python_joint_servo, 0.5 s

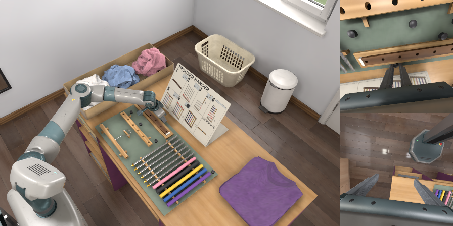R joints 31 109 -9 125 -63 98 -150, 332 -505 312, 0 0 -100, 0 100 0, 128. L joints 87 42 -101 78 77 -61 41, 787 332 31, 34 0 -94, 0 100 0, 19. Torso joints 659. Base. Camera 143 -552 1442, 39 49 -78, 79 -62 0
right.servo_j([0.542, 1.906, -0.163, 2.180, -1.101, 1.719, -2.616])
right.gripper.move(0.128)
left.servo_j([1.517, 0.728, -1.754, 1.358, 1.342, -1.069, 0.719])
left.gripper.move(0.019)
torso.move(0.659)
base.move(0.000, 0.000, 0.000)

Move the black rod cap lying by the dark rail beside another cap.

right.servo_j([0.543, 1.906, -0.164, 2.180, -1.101, 1.719, -2.616])
left.servo_j([1.541, 0.736, -1.746, 1.377, 1.350, -1.099, 0.728])
left.gripper.move(0.000)
base.move(0.000, 0.000, -0.001)
